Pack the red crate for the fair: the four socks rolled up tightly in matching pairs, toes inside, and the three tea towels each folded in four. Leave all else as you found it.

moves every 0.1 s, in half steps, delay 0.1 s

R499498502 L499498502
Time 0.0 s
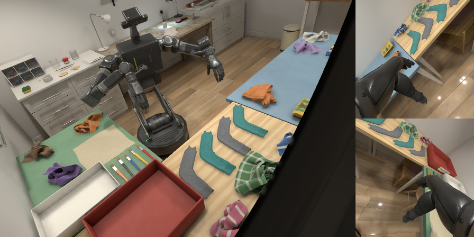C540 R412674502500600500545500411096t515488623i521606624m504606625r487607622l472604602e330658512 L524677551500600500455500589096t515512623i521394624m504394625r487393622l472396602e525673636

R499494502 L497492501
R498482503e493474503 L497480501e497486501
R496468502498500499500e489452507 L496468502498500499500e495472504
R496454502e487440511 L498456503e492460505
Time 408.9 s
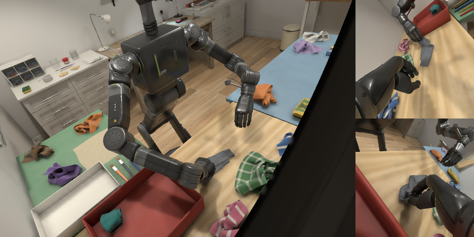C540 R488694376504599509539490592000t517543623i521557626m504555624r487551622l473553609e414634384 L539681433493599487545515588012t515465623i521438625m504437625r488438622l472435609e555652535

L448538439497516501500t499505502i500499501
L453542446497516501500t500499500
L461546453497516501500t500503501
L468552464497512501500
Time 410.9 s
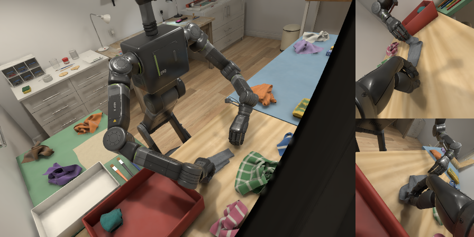C540 R488694376504599509539490592000t517543623i521557626m504555624r487551622l473553609e414634384 L533702428490598485556518581012t515465624i521438625m504438625r488438622l472435609e548659530

Lt499513502
L503508507503500499500t499514502
L499500502508500495500
L494492494512502491500
L487480483518502485500t499511502
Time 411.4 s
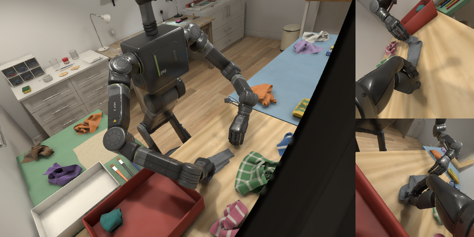C540 R488694376504599509539490592000t517543623i521557626m504555624r487551622l473553609e414634384 L533702428492599488557514581019t515472625i521438625m504438625r488438622l472435609e549658529

L480472472522504483500t500503501
L475474464526504480500t501492499
L472484462530504478500t501489498
L467492457530502478500
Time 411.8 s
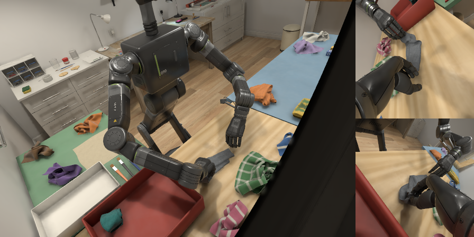C540 R488694376504599509539490592000t517543623i521557626m504555624r487551622l473553609e415634384 L529698422505600506559493580022t515475626i521438625m504438625r488438622l472435609e550655516

L465500453528500477500
L470508461524500479500t500498500
L477514472519500484500
L487520487512500491500
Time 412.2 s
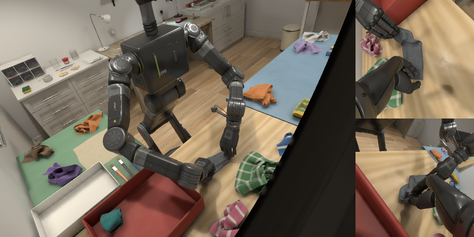C540 R488694376504599510539490592000t517543623i521557626m504555624r487551622l473553609e414634384 L523699414520595525557468576015t515469624i521438625m504438625r488438622l472435609e545650496

L493520496508500495500
L501512505
L508506514m500500501
L513504524i500497501
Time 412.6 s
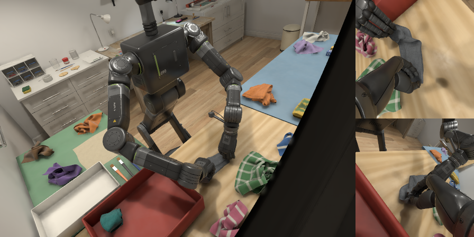C540 R488694376504599509539490592000t517543623i521557626m504555624r487551622l473553609e414634384 L522702413523593530556462574013t515468625i521440625m504439624r488438622l472435609e541649490

L517504529m500499501
L520504533
L522504534i500496501m501498501
L520504533
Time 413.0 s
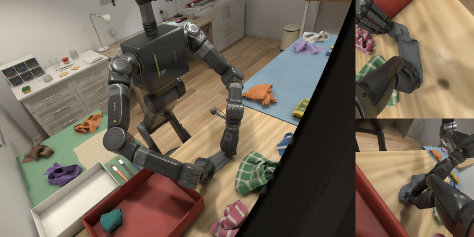C540 R488694376504599509539490592000t517543623i521557626m504555624r487551622l473553609e414634384 L525702418523593529556463574014t515468625i521440625m504439625r488438622l472435609e544650495

L517504529i500496501m500498501
L515506525i500496501m500498501
L511506521
Rm500497499
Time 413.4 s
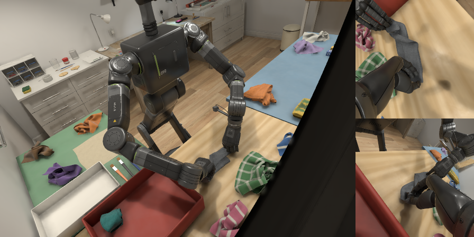C540 R488694376504599509539490592000t517543623i521557626m504555624r487551622l473553609e414634384 L528701422523593529556463574015t515468625i521439625m504438625r488438622l472435609e547650499

L504506509
hold
Li501496502
Ri499489496 Lm499498501
L507506511
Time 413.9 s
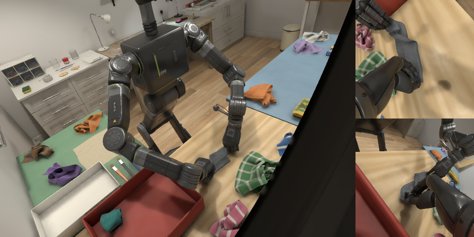C540 R488694376504599509539490592000t517543623i521557626m504554624r487551622l473553609e414634384 L529701422523593529556463574015t515468625i521439625m504438625r488438622l472435609e548650500

L515506521
L527506533
L537506543
L545506550m500499500
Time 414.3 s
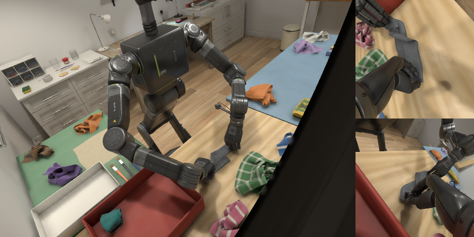C540 R488694376504599510539490592000t516543623i521557626m504554624r487551622l473553609e414634384 L532701426523593529556463574015t515468625i521439626m504438626r488438622l472435609e549650503

L549506555
L549504558i500495500
L551504559
L551504559
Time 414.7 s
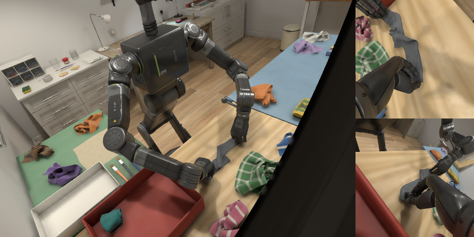C540 R488694376504599509539490592000t516543623i521557626m504554624r487551622l473553609e414634384 L542701436523593529556463574016t515468625i521438626m504437626r488438622l472435609e554650513

L551504559
L551504559i500497501m501500500
L551504559
R501492505500502500500 L549504558i500498501
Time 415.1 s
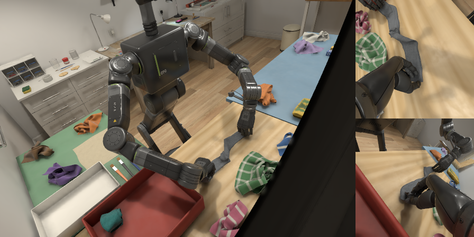C540 R488694376504599509539490592000t516543623i521557626m504554624r487551622l473553609e414634384 L552701447523593529556463574016t515468625i521437625m504437625r488438622l472435609e558648525

R507480511497506501500 L548504559
R515468518497510501500e486486492 L548504559m500501500
R521454527496514502500 L550504560
R521446531496518502500 L545504557
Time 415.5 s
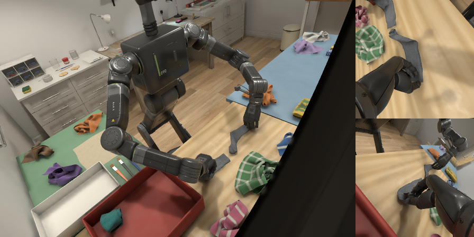C540 R490690379504600508543491590000t516543623i521557626m504554624r487551622l473553609e413633383 L562701458523593529556463574015t515468625i521438625m505438625r488438622l472435609e561645535

R520440533495520501500 L541502555i500497501m499500500
R513438529496522502500 L535502547
R504440524496522502500 L528504535
R498442520496526502500 L518504525
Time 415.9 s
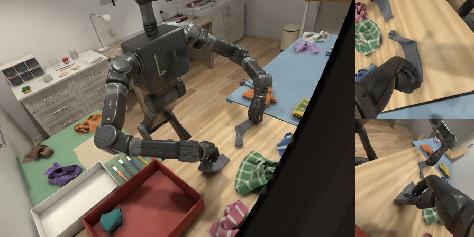C540 R494677385503600504557495582000t516543623i521557626m504554624r487551622l473553609e409629381 L570701468522593530556463574015t515468625i521438625m504439625r488438622l472435609e563641544

R489442514496530502500 L510502515i500497501
R484440516499534502500
R481440516500534500500
R477444519500534500500 Lm501499500
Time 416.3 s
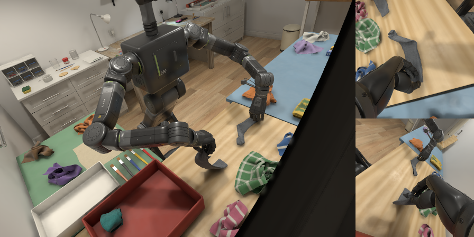C540 R491665388502600501574498567000t516543623i521557626m504554624r487551622l473553609e400624380 L572701470522593530556463574015t515468625i521438625m504439625r488438622l472435609e563640546

R474446520499534502500e451464501
R472454520501534503500
R472464520499536502500
R470472519500536500500
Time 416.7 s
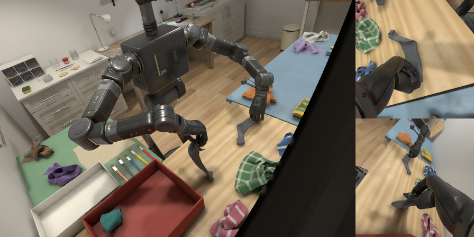C540 R486655392501600500588499547000t516543623i521557626m504554624r487551622l473553609e390617380 L572701470523593530556463574015t515468625i521438625m505438625r488438622l472435609e563640546

R467478520500534500500 Lm499500500
R464482518500534500500
R461484518501534498500 Li501497501
R456484518501534498500
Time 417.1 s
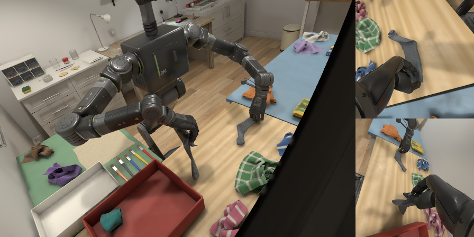C540 R478650395501600499597499522000t516543623i521557626m504554624r487551622l473553609e380612383 L572701470523593530556463574015t515468625i521438625m504438625r488438622l472435609e563640546

R454486519501534498500
R454490519501534498500
R455492517501530498500 Li500497501
R461494514501526498500
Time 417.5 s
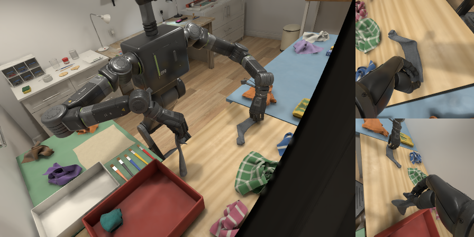C540 R468648399503600499600497498000t516543623i521557626m504555624r487551622l473553609e367605389 L572701470523593530556463574015t515468625i521438625m504438625r488438622l472435609e563640546

R470496510500520500500
R481500508500512500500
R492500502500506500500
hold
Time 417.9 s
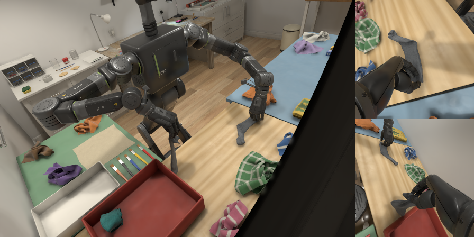C540 R463648401503600499599496485000t515543623i521557626m504555625r487551622l473553609e360600394 L572701470523593530556463574015t515468625i521438626m504438625r488438622l472435609e563640546

hold
hold
hold
R502498501
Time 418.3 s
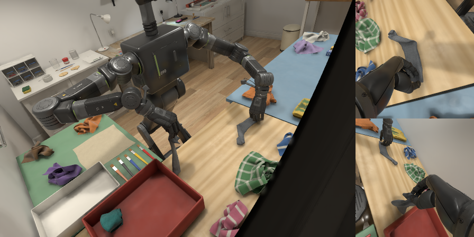C540 R463648401503600499599497484000t515543623i521557626m504555625r487551622l473553609e359599395 L572701470523593530556463574015t515468625i521439626m504438625r488438622l472435609e563640546

R503498502
hold
hold
Li500496500
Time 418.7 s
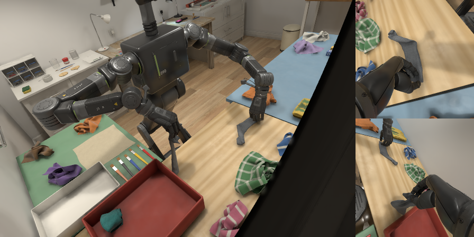C540 R463648401503600499599497484000t515543623i521557626m504555625r487551622l473553609e360600394 L572701470523593530556463574015t515468625i521439626m504438625r488438622l472435609e563640546

hold
hold
hold
L499502502
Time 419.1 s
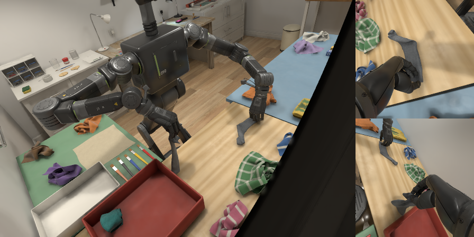C540 R463648401503600499599497485000t515543623i521557626m504555625r487551622l473553609e360600394 L572701470523593530556462574015t515468625i521438625m504438625r488438622l472435609e563640546

Lm501500501
hold
Li501497502
hold
hold
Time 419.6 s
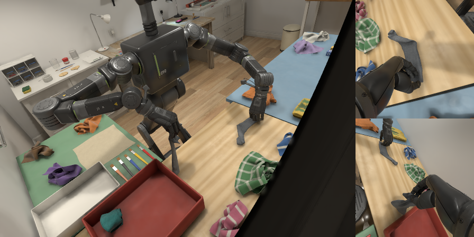C540 R463648401503600499599497485000t515543623i521557626m504555625r487551622l473553609e360600394 L572701470523593530556462574015t515468625i521438625m505439625r488438622l472435609e563640546

L496496500
L490486497
L482480491m499499500
L474478485i500501500
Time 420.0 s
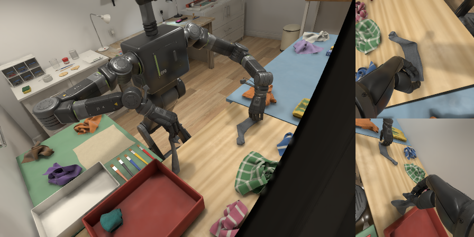C540 R463648401503600499599497485000t515543623i521557626m504555625r487551622l473553609e360600394 L570700469523593530556462574016t515468625i522436627m505438626r488438622l472435609e563640546

L464484478i499503499
L456490471
L452494467
L447496464m500501500
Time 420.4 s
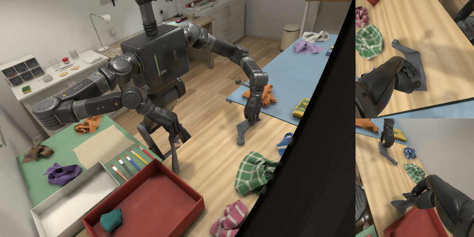C540 R463648401503600499599497485000t515543623i521557626m504555625r487551622l473553609e360600394 L562697464523593530556462574015t515468625i521438626m504438626r488438622l472435609e563641543

L449498465
L452498467
L460502474
L467512480
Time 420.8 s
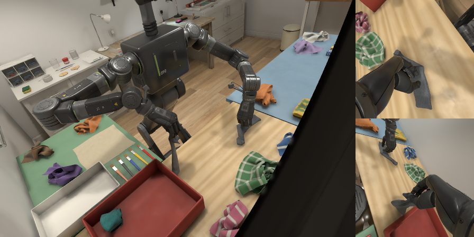C540 R463648401503600499599497485000t515543623i521557626m504555625r487551622l473553609e360600394 L552697457523593530556462574015t515468625i521438626m504438626r488438622l472435609e561645536

L477520488
L485522493
L487516499500506500500
L486506503500512500500
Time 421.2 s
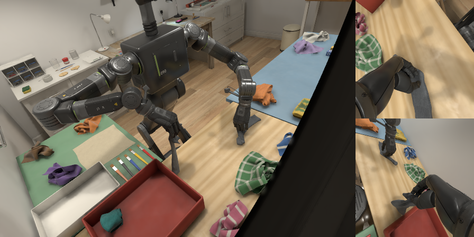C540 R463648401503600499599497485000t515543623i521557626m504555625r487551622l473553609e360600394 L547701454523593530556462574015t515468625i521438626m504439626r488438622l472435609e559648532

L480500509498520499500
L471500513500528500500e505494503
L466500514500532500500
L465498516499536502500
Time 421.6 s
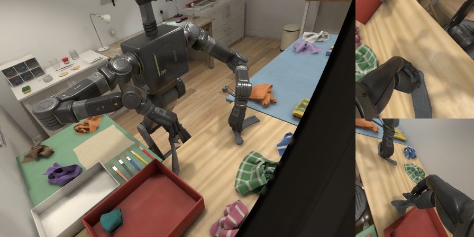C540 R463648401503600499599497485000t515543623i521557626m504555625r487551622l473553609e360600394 L542701456528593526567462563014t515468625i521439625m504439626r488438622l472435609e559648532

L465500516499536502500
L467500515500532500500i501499500
L472500511502526501500
L481498508502518501500m500499500
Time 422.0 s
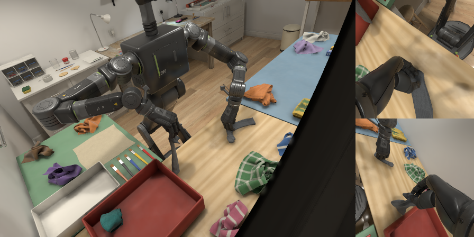C540 R463648401503600499599497485000t515543623i521557626m504555625r487551622l473553609e360600394 L535701458533593518581462545014t515468625i521439625m504439626r488438622l472435609e559647532

L493490508498510503500t500502500i500496500m500497500r500497500l500498500
L504476509495500509500t500501500i500498500m500499500r500499500l500500499
L515462514493492515500t500506500i499494500m500494500r500494500l500495500
L525452517491488518500t500506500i500494500m500494500r500494500l500494500
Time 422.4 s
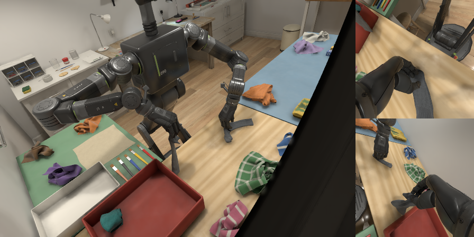C540 R463648401503600499599497485000t515543623i521557626m504555625r487551622l473553609e360600394 L534698460530594514585467542018t515469625i521436625m504437626r488436622l472435609e560647534

L535448523490482517500i500495500
L547446531488476516500i500498500
L557444537489472514500
L567448540489472514500
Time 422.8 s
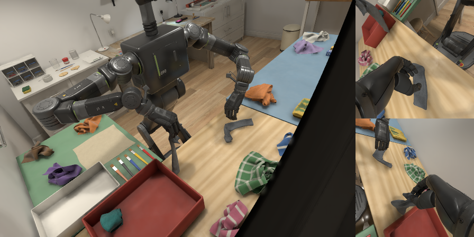C540 R463648401503600499599497485000t515543623i521557626m504555625r487551622l473553609e360600395 L541687465516598509581481556029t515475625i521431625m504431626r487430622l472429609e563641545

L573450542490472513500
L577454542490470513500
L574460540488470512500t500504500i500497500m500497500r500497500l500497500
L571466538488472512500
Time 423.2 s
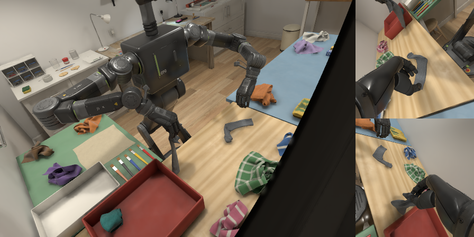C540 R463648401503600499599497485000t515543623i521557626m504555625r487551622l473553609e360599395 L556676474505600504568494573029t515475625i521431625m504431626r487430622l472428609e564630561

L564470536492470509500t500503500
L561472534494468506500
L557474534496468502500
L555476533497468501500
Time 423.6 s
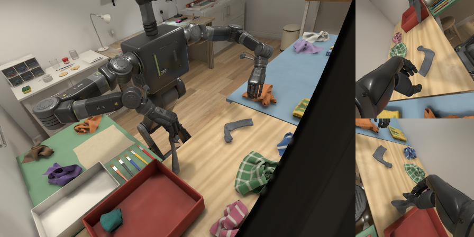C540 R463648401503600499599497485000t515543623i521557626m504555625r487551622l473553609e360600395 L569670481499600498550502587035t515478625i521428625m504428626r487427622l472426609e562620573

L554478530497468501500
L552480529496468502500
L548482529496468502500
L543486526497472501500
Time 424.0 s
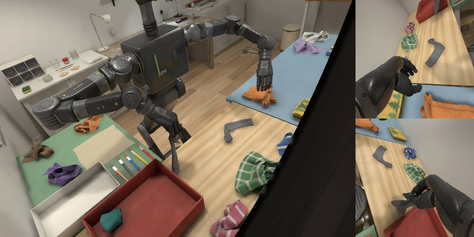C540 R463648401503600499599497485000t515543623i521557626m504555625r487551622l473553609e360600395 L581666488499600495528505596035t515478625i521428625m504428626r487427622l472426609e560609581

L535492519497478501500
R501500498 L527496514497482501500
L514498508
L505498503500496500500
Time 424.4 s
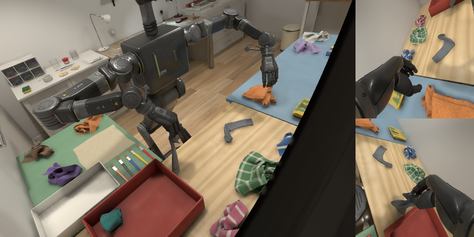C540 R463648401503600499599497485000t515543623i521557626m504555625r487551622l473553609e360600394 L587664492499600493513507599035t515478625i521428625m504428626r487427622l472426609e558601584

hold
hold
R513492494500496500500
R526484488499492502500 L501498498
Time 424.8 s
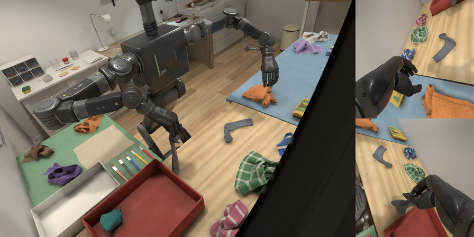C540 R463648401503600499599497485000t515543623i521557626m504555625r487551622l473553609e360600394 L588664492499600493512507599035t515478625i521428625m504428626r487427622l472426609e558600585

R543476484501488503500
R552472483501486503500
R558472486501484503500
R561474492501482503500
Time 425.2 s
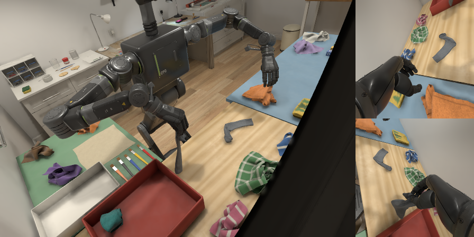C540 R473643398502600499600498494000t515543623i521557626m504555625r487551622l473553609e369606388 L588664492499600493512507599035t515478625i521428625m504428626r487427622l472426609e558600585

R555480505500484504500
R549486515498484503500e570512472
R548488524499484502500
R551490531500486500500
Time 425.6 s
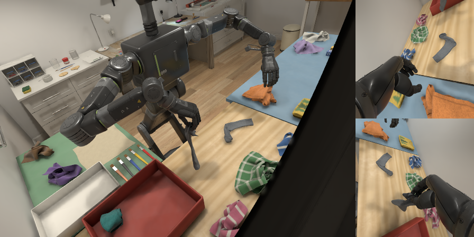C540 R484639400499600499600501507000t516543623i521557626m504555624r487551622l473553609e386611380 L588664492499600493512507599035t515478625i521428625m504428626r487427622l472426609e558600585

R554492535500486500500
R556492536499486502500
R559492538499486502500
R559492542499486502500
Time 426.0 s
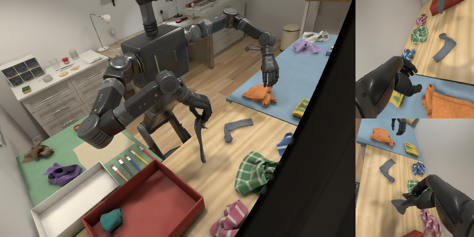C540 R496637407498600499598502517000t516543623i521557626m504555624r487551622l473553609e402614377 L588664492499600493512507599035t515478625i521428625m504428626r487427622l472426609e558600585

R559494545500484500500
R558494547500484500500
R557494546499486502500
R556494547499486502500
